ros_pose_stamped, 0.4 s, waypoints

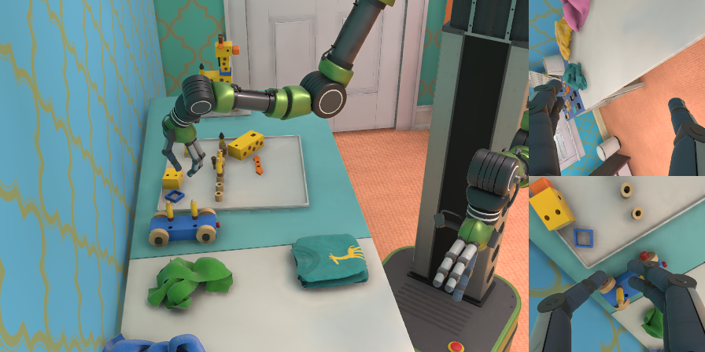R 547 -536 145, -1 2 -100, -21 98 2, 25, tips 0 -21 145, 12 21 146, -12 21 146. L 599 221 178, 75 0 -66, -66 0 -75, 126, tips 0 75 145, 12 -74 147, -12 -74 147. Base. Camera 1478 479 1029, -65 -52 -56, -61 79 -4
right_pose: {position: {x: 0.5474, y: -0.5361, z: 0.1450}, orientation: {x: 0.106, y: -0.994, z: -0.010, w: 0.002}}
right_gripper: {position: 0.0252}
right_thumb: {thumb_x: 0.0000, thumb_y: -0.0213, thumb_z: 0.1451}
right_index: {index_x: 0.0115, index_y: 0.0209, index_z: 0.1460}
right_middle: {middle_x: -0.0115, middle_y: 0.0210, middle_z: 0.1462}
left_pose: {position: {x: 0.5994, y: 0.2210, z: 0.1782}, orientation: {x: -0.644, y: 0.645, z: -0.290, w: 0.290}}
left_gripper: {position: 0.1261}
left_thumb: {thumb_x: 0.0000, thumb_y: 0.0752, thumb_z: 0.1454}
left_index: {index_x: 0.0115, index_y: -0.0741, index_z: 0.1465}
left_middle: {middle_x: -0.0115, middle_y: -0.0741, middle_z: 0.1465}
base: {forward: 0.0000, left: 0.0000, turn_left: 0.000}

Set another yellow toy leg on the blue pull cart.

right_pose: {position: {x: 0.3988, y: -0.5603, z: 0.1242}, orientation: {x: 0.143, y: -0.990, z: 0.001, w: 0.000}}
right_gripper: {position: 0.0253}
right_thumb: {thumb_x: 0.0000, thumb_y: -0.0212, thumb_z: 0.1450}
right_index: {index_x: 0.0115, index_y: 0.0216, index_z: 0.1460}
right_middle: {middle_x: -0.0115, middle_y: 0.0219, middle_z: 0.1461}
left_pose: {position: {x: 0.5997, y: 0.2210, z: 0.1780}, orientation: {x: -0.645, y: 0.645, z: -0.290, w: 0.290}}
base: {forward: -0.0002, left: -0.0001, turn_left: 0.000}
